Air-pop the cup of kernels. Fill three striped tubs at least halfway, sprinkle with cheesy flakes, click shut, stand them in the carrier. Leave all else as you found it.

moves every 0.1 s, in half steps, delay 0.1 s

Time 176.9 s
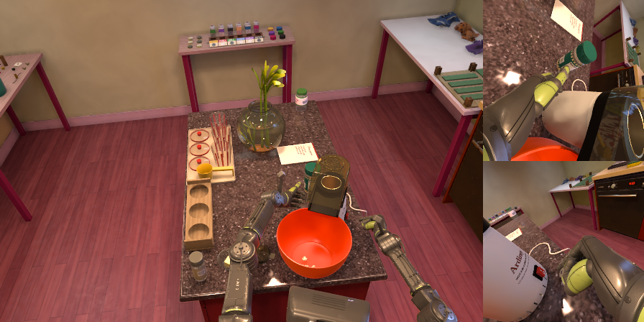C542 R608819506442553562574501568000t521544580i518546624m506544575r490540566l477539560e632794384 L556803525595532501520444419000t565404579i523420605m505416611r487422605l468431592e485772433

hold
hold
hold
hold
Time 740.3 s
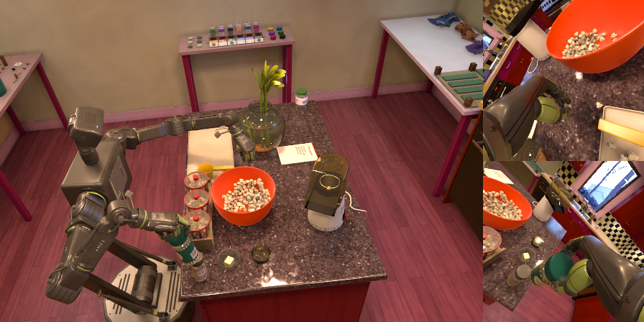C542 R429754448521598500594480526057t515510624i524582626m505581625r490543556l478541551e347757405 L487808598500600500432500573004t515463625i524444626m506444626r490460566l478461560e402780638

L497400479498498501500e518446484
L496414466
L496442443495494503500
L496470419492488506500
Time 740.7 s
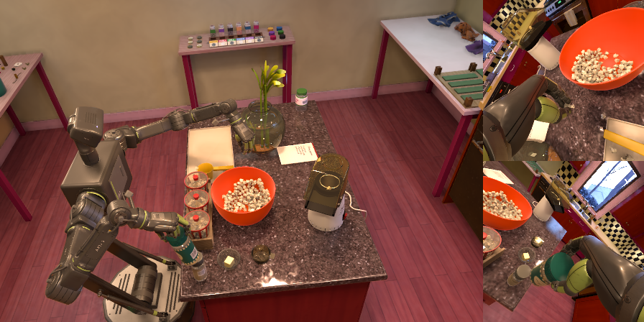C542 R429754448521598500594480526057t515510624i524582626m505581625r490543556l478541551e347757405 L487788592499600499431500572004t515463625i524444626m506444626r490460566l478461560e406769635

L496488402492486508500
L495494396492486508500
L496498394490484508500
L495502398490486508500
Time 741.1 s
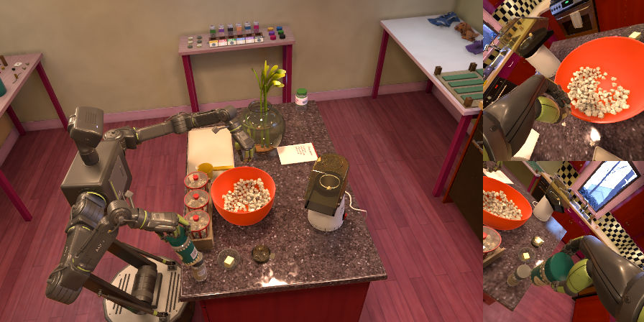C542 R430754447521598500594480526057t515510624i524582626m505581625r490543556l478541551e348757405 L486786570493599492424500565004t515463625i524444626m506444626r490460566l478461560e411768626

L494520416492488506500e515510458
L497542439495490503500e506520475
L496566468496494501500e500536492
L496582491e495544503
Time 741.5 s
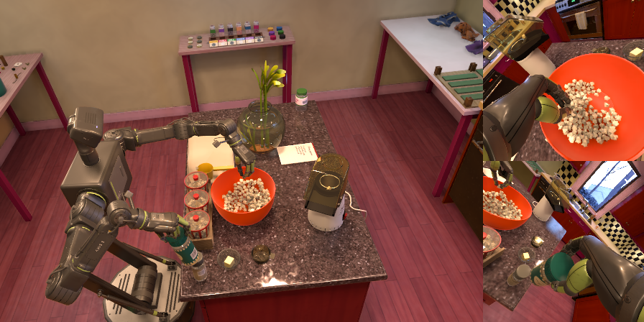C542 R429754447521598500594480526057t515510624i524582626m505581625r490543556l478541551e347756405 L485792552490599487419500558004t515463625i524444626m506444626r490460566l478461560e414770617

L498570501
L497546503
L498520501
hold
